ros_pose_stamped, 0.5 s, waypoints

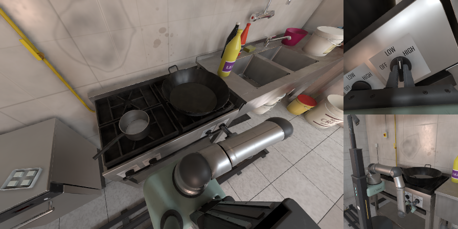R 220 -448 680, 100 0 0, 0 -89 -46, 11. Base. Camera -1 116 1452, 53 -27 -80, -46 -89 0
pose: {position: {x: 0.2197, y: -0.4485, z: 0.6796}, orientation: {x: -0.687, y: 0.167, z: -0.687, w: 0.168}}
gripper: {position: 0.0108}
base: {forward: 0.0000, left: 0.0000, turn_left: 0.000}

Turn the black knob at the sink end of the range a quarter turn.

pose: {position: {x: 0.2192, y: -0.4496, z: 0.6806}, orientation: {x: -0.685, y: 0.181, z: -0.682, w: 0.181}}
gripper: {position: 0.0358}
base: {forward: 0.0000, left: 0.0002, turn_left: 0.000}
